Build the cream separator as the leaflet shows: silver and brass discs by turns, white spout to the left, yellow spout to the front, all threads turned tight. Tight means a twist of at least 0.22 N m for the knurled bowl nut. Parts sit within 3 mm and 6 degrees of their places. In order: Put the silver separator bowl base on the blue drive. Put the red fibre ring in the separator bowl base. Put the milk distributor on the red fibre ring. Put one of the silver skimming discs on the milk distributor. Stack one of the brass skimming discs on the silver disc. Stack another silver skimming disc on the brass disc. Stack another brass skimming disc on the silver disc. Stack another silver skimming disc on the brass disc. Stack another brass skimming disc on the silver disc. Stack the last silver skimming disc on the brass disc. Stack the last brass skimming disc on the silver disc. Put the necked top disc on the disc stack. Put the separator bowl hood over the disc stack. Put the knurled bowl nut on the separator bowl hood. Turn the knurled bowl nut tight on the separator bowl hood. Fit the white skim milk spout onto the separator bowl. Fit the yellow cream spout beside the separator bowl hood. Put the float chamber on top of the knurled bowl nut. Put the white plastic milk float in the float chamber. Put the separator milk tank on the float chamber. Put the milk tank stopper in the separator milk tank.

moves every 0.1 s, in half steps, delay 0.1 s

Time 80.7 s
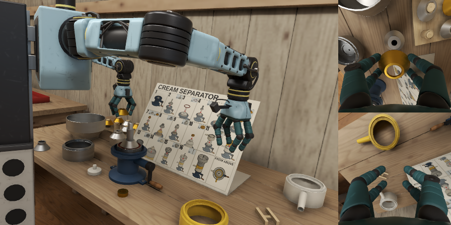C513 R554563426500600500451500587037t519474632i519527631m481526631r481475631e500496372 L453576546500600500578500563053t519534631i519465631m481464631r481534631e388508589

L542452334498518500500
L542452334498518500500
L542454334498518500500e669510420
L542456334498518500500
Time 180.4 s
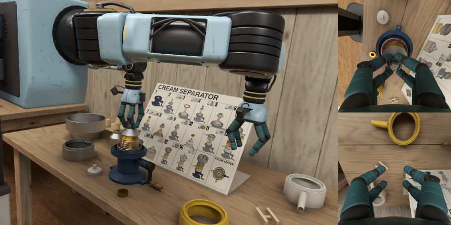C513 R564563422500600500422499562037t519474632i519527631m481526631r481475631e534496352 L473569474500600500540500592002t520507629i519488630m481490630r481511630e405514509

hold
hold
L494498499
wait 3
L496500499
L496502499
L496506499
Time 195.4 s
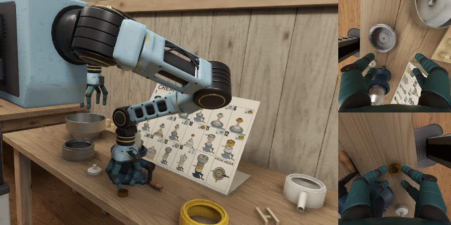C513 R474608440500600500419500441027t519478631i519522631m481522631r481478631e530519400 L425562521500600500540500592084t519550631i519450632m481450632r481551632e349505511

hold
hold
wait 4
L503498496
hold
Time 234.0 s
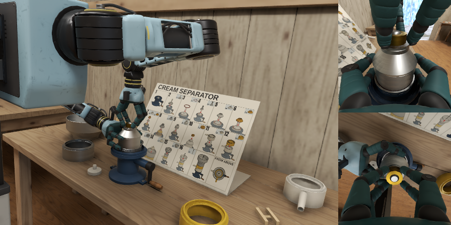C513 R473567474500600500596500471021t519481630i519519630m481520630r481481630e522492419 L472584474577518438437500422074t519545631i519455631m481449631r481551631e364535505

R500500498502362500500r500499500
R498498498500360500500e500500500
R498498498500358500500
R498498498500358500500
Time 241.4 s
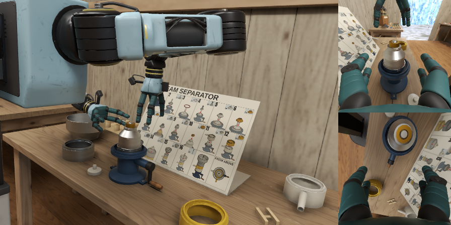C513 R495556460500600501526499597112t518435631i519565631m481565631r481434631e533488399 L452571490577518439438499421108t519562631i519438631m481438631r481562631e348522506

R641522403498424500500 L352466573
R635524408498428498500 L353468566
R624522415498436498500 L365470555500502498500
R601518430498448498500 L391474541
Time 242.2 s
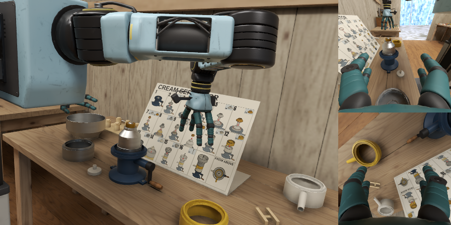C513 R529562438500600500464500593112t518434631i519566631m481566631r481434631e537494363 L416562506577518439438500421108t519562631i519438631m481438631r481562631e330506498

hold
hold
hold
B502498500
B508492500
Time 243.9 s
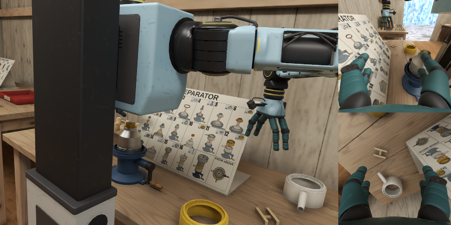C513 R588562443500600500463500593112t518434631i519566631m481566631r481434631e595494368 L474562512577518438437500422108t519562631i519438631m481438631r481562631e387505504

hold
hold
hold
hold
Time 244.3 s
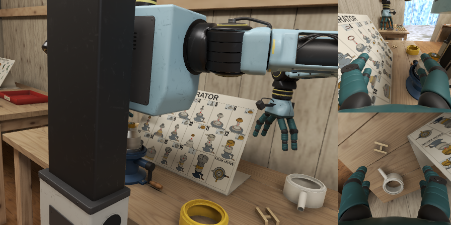C513 R593562444500600500463500593112t518434631i519566631m481566631r481434631e600494369 L479562513577518438437500422108t519562631i519438631m481438631r481562631e392505505

hold
hold
hold
L498498498
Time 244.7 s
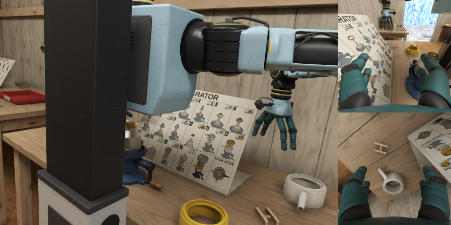C513 R593562444500600500463500593112t518434631i519566631m481566631r481434631e600494369 L479562513577518438437500422108t519562631i519438631m481438631r481562631e393505505

hold
hold
hold
R516510502
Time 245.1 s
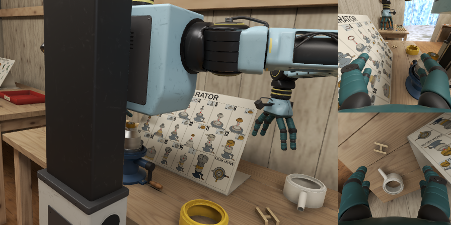C513 R592562444500600500463500593112t518434631i519566631m481566631r481434631e600494369 L478562513577518438438500422108t519562631i519438631m481438631r481562631e393505505

R535520509
R562536517
R585550527
R606562534
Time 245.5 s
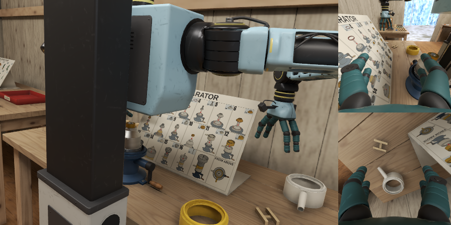C513 R596564445500600499463500593112t518434631i519566631m481566631r481434631e600495371 L478562513577518438438500422108t519562631i519438631m481438631r481562631e393505505

R622572536
R628578537
R628582537502500498500
R618586535e492544594
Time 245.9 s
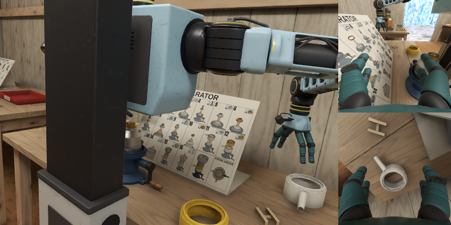C513 R615576452499600499463501593112t518434631i519566631m481566631r481434631e601499380 L479562513577518439438500422108t519562631i519438631m481438631r481562631e393505505

R605588531e484548597
R579584524
R553572514
R527552506
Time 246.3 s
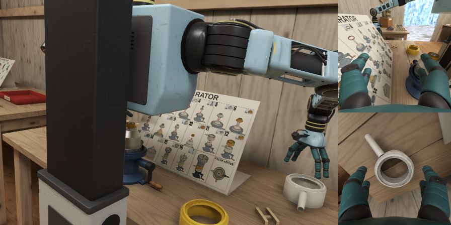C513 R633590457498600499463500593112t518434631i519566631m481566631r481434631e599506396 L479562513577518439438500422108t519562631i519438631m481438631r481562631e392505505

R512530502
R504514501
hold
hold
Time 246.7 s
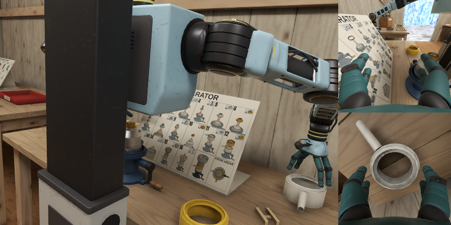C513 R637596458499600500463500593112t518434631i519566631m481566631r481434631e597511401 L478562513577518438438500422108t519562631i519438631m481438631r481562631e392505505

R500500498
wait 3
Rt500498499i500502499m500501499r500499499
Rt500490496i500509496m500509496r500491496
Rt500480489i500519489m500519489r500481489
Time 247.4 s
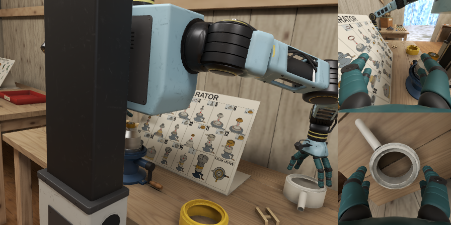C513 R637597459500600500463500593112t518433631i519567631m481567631r481433631e597511401 L478562513577518438437500422108t519562631i519438631m481438631r481562631e392505505

Rt500476484i500524484m500525484r500475484
Rt500481485i500521485m500521485r500479485
Rt500489491
hold
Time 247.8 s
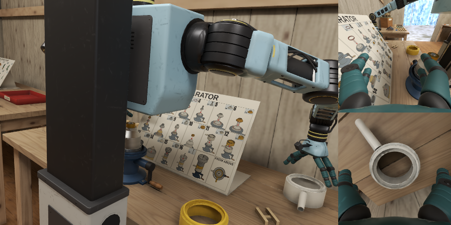C513 R637597459500600500463500593112t518409616i519590616m481590616r481410616e597511401 L478562513577518438438500422108t519562631i519438631m481438631r481562631e393505505

hold
hold
R496512497t500513508i500487508m500487508r500513508 Lt500489500i500511500m500512500r500488500
R495528495
R495542495t500512508i500488508m500487508r500513508 Lt500489500i500511500m500512500r500488500
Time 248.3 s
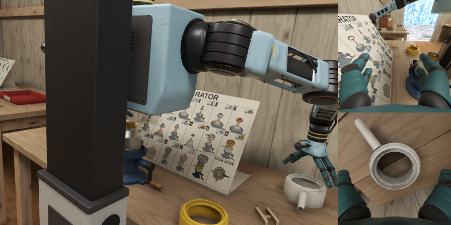C513 R637598459500600500463500593112t518412618i519589617m481589617r481411617e597511401 L478562513577518438438500422098t519556632i519443632m481443631r481557631e393505505

R496548497t500502501i500496502m500495503r500504503 Lt500490500i500510500m500511500r500489500
R496540497t500510505i500484508m500483508r500516508 Lt500489500i500510500m500512500r500489500
R498526500t500503501i500495502m500495503r500506503 Lt500489500i500510500m500512500r500488500
Rt500512506i500482508m500482508r500519508 Lt500490500i500510500m500512500r500489500
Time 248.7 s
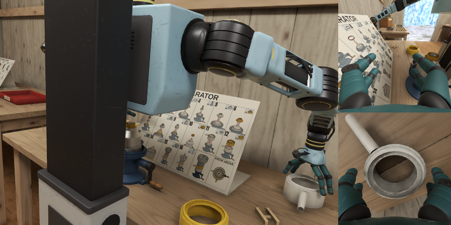C513 R636605458500600500463500593112t518422623i519576624m481575625r481424625e595516403 L479562513577518438438500422072t519543632i519455632m481457631r481544631e392505505

Rt500497499i500505498m500506497r500495497 Lt500489500i500510500m500512500r500489500
Lt500488500i500511500m500512500r500488500
Ri500509496m500510495r500491496 Lt500488500i500511500m500512500r500488500
Ri500504498m500505498r500495498 Li500512500m500511500r500488500
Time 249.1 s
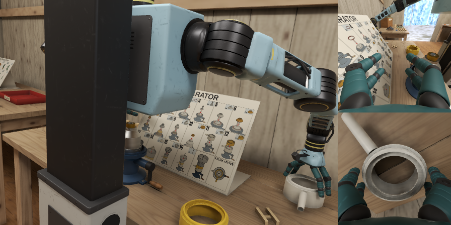C513 R636606459500600500463500593112t518423624i519575625m481574625r481425625e594517404 L478562513577518438438500422051t519532632i519464632m481468631r481533631e392505505

Rm500502499r500498499 Lt500494500i500511500m500506500r500494500
Rt500504503i500494504m500496503r500504503 Lt500496499i500507499m500504499r500495499
Rt500513508i500486508m500486508r500514508 Lt500497499m500503499r500496499
R499498496502498500500i500486508 Li500502500m500501500r500498500
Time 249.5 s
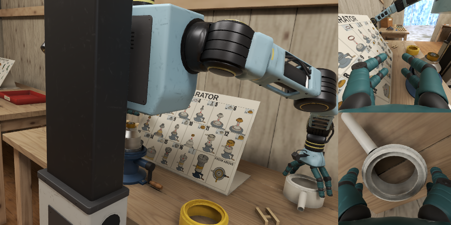C513 R636606459500600500463500593112t518421624i519579624m481579623r481421623e594517404 L478562513577518438437500422030t519523631i519477632m481478631r481523631e393505505

Rt500505503i500496502m500495503r500505503 Li500502500
Rt500508502i500484505m500488504r500513504 Li500501500
R498500498500498500500t500519505i500466508m500470507r500530507
Rt500528506i500453507m500457506r500544507
hold
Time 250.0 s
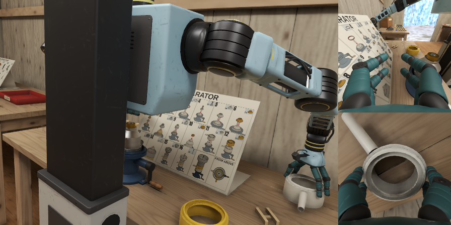C513 R636606458500600500462500593112t519431629i519571628m481570629r481430628e595516404 L478562513577518438438500422026t519521631i519479631m481479631r481521631e393505505

Ri500454506
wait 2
R499486496500504500500 L490504501508506501500
R497466495500510500500 L479512505518512505500
R489436494500530500500 L459524516535524509500
R473414492500550500500e525436451 L442534526550532515500
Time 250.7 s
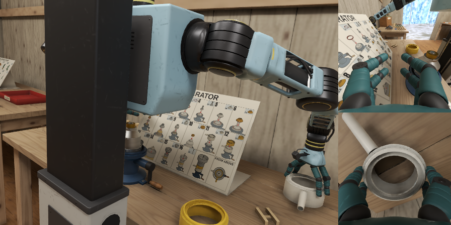C513 R636604458500600500464500593112t519431629i519570629m481569629r481430628e595515402 L477563513575520437436502424026t519521631i519479631m481479631r481521631e393505505

R452394485500572500500e528428433 L428542548564540519500
R430382478500588500500e524426421 L425544570571546524500
R417378474500598502500e516434417 L437540600577546527500
R409380473500600502500e511442425 L456532625578546532500
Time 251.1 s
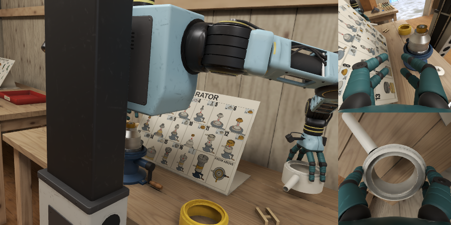C513 R630589457501600501498499600112t519431629i519570629m481569629r481430628e600504392 L467570520559547434421517441026t519521631i519479631m481479631r481521631e393504505

R403382472499602504500e502450432 L483518645578540534500
R401384471500602502500e499458439 L508506655576536535500
R399386469500602502500e496466445 L526498657572530535500
R399386469500602502500e494468455 L538494655570528534500
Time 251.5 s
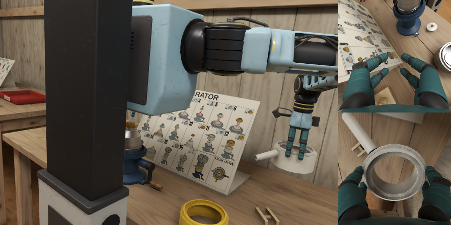C513 R617572453501600501546499589112t519431629i519570629m481569629r481430628e601496379 L461575539537576447408521467026t519521631i519479631m481479631r481521631e400507510

R403392470499596504500e493470463 L538502643568524534500
R411400473499590504500 L534514626568520534500
R427418477497574504500 L525520593558516531500
R444436482498556502500 L517520561547512525500
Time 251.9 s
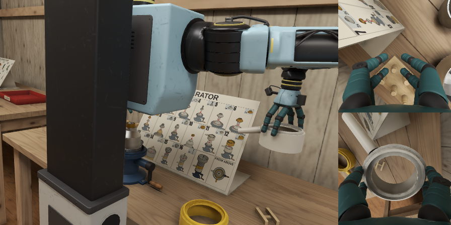C513 R601554449501600501586498551112t519431629i519570629m481569629r481430628e600491371 L466576564515596475401512488026t519521631i519479631m481479631r481521631e413509518

R464460487498534502500t498527506i501454506m501460506r501542506 L509514534532508515500
R479478491500518502500
hold
hold
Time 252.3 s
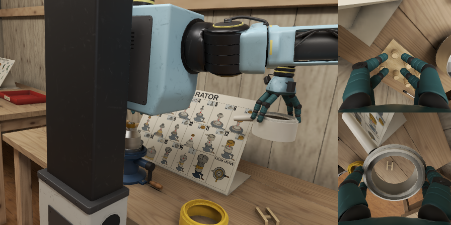C513 R592545446501600500598499522112t519431629i519570629m481569629r481430628e599489369 L468579575501600498400501497026t519521631i519479631m481479631r481521631e417510519

Ri501454506m501460506r501541506
Ri501454506m501460506r501541506
Ri501454506m501461506r501541506 B500501500
Ri501454506m501461506r501541506 B498506500
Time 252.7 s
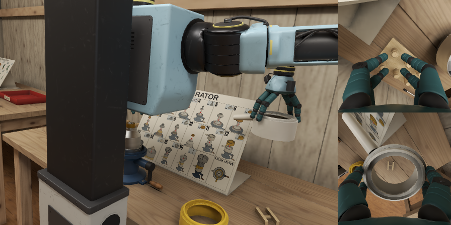C513 R592544446500600500598500521112t519431629i519570629m481569629r481430628e599489369 L468579575501600500400501497026t519521631i519479631m481479631r481521631e417510519

Ri501454506m501461506r501541506 B495513500
Ri501454506m501461506r501541506 L494500499500500500500 B492521500
Ri501454506m501461506r501541506 B489528500
Ri501454506m501461506r501541506 B486536500
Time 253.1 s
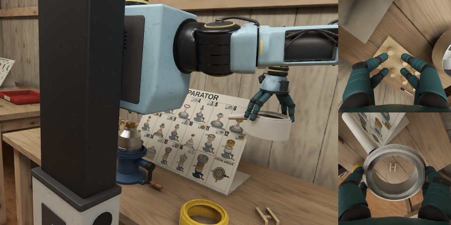C513 R586545448500600500598500521112t519431629i519570629m481569629r481430628e594489371 L462579577500600500400500497026t519521631i519479631m481479631r481521631e412510521

Ri501454506m501461506r501541506 B484542500
Ri501454506m501461506r501541506 B482548500
Ri502454506m502461506r502541506 B480553500
Ri502454506m502461506r502541506 B479557500
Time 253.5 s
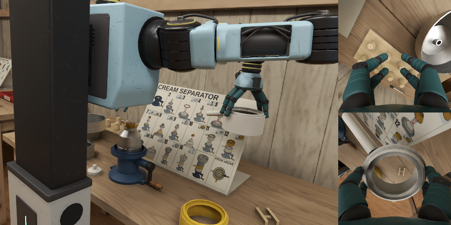C513 R569544453500600500598500521112t519431629i519570629m481569629r481430628e576489377 L445579582500600500400500497026t519521631i519479631m481479631r481521631e394510526

Ri502454506m502461506r502541506 B478561500
Ri502454506m502461506r502541506 B476564500
Ri502454506m502461506r502541506 B475565500
Ri502454506m502461506r502541506 B475566501
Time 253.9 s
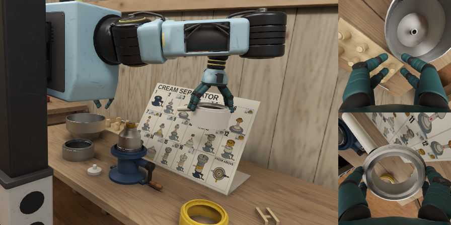C513 R539544463500600500598500521112t519431629i519570629m481569629r481430628e549489385 L415580593500600500400500497026t519521631i519479631m481479631r481521631e367510535

Ri502454506m502461506r502541506 B475566501
Ri502454506m502461506r502541506 L500498498 B475565500
Ri502454506m502461506r502541506 B476563500
Ri502454506m502461506r502541506 B478560500
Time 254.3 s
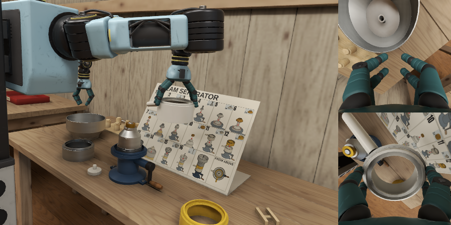C513 R509544473500600500598500521112t519431629i519570629m481569629r481430628e520489395 L385580602500600500400500497026t519521631i519479631m481479631r481521631e338510545

Ri502454506m502461506r502541506 B479556500
R502500498t498528506i502454506m502461506r502541506 B480552500
Ri502454506m502461506r502541506 B482547500
Ri502454506m502461506r502541506 B485541500
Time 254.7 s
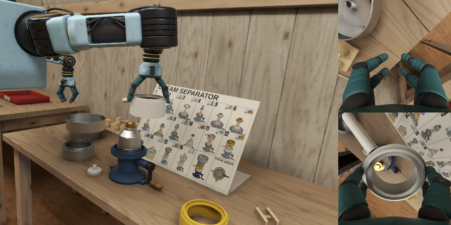C513 R485544481500600500598500521112t519431629i519570629m481569629r481430628e495489403 L361580610500600500400500497026t519521631i519479631m481479631r481521631e313510553

Ri502454506m502462506r502541506 B488534500
Ri502454506m502462506r502540506 B490527500
Rt498527506i502454506m502462506r502540506 B493520500
Ri502454506m502462506r502540506 B496512500
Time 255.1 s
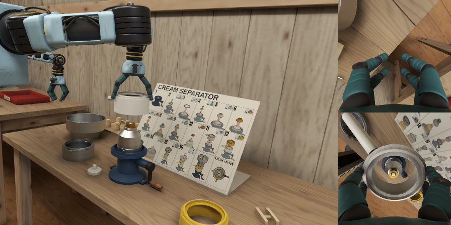C513 R471544486500600500598500521112t519431629i519570629m481569629r481430628e479489408 L347580614500600500400500497026t519521631i519479631m481479631r481521631e297510558

Ri502454506m502462506r502540506
Ri502454506m502462506r502540506
Ri502454506m502462506r502540506
Ri502454506m502462506r502540506
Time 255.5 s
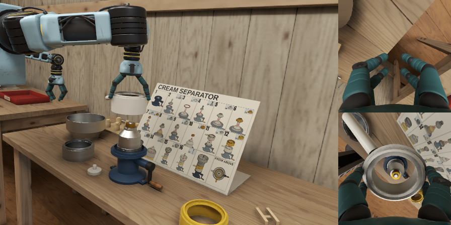C513 R469545486500600500598500521112t519431629i519570629m481569629r481430628e476489409 L345579615500600500400500497026t519521631i519479631m481479631r481521631e294510559

Ri502454506m502462506r502540506
Ri502454506m502462506r502540506
Ri502454506m502462506r502540506
Rt498528506i502454506m502462506r502540506
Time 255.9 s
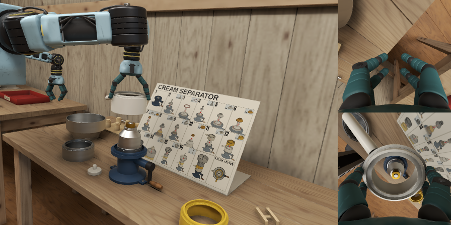C513 R469544486500600500598500521112t519431629i519570629m481569629r481430628e476489410 L345579615500600500400500497026t519521631i519479631m481479631r481521631e294510559

Ri502454506m502462506r502540506
Ri502454506m502462506r502540506
Ri502454506m502462506r502540506
Ri502454506m502462506r502540506
Ri502454506m502462506r502540506
Ri502454506m502462506r502540506
R503500482i502454506m502462506r502540506
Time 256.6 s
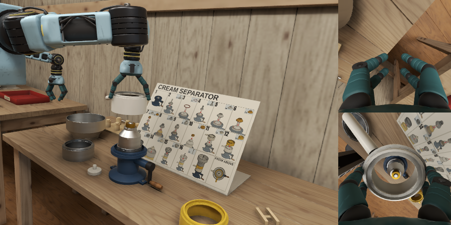C513 R469544486500600500598500521112t518431629i519570629m481569629r481430628e476489410 L345579615500600500400500497026t519521631i519479631m481479631r481521631e294510559

R510502459i502454506m502462506r502540506
R515518440i502454506m502462506r502540506
R518540430i502454506m502462506r502540506
R517564440i502453506m502462506r502540506
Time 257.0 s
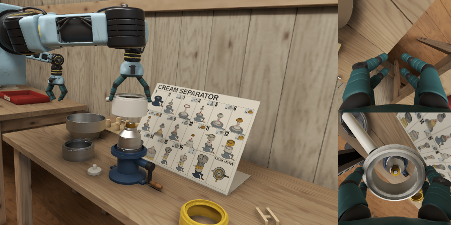C513 R471546480500600500598500521112t518431629i519570629m481569629r481430628e475490404 L345579615500600500400500497026t519521631i519479631m481479631r481521631e294510559

R512580459i502453506m502462506r502540506
R505590479i502453506m502462506r502540506
R501592492i502453506m502462506r502540506
R499590496i502453506m502462506r502540506
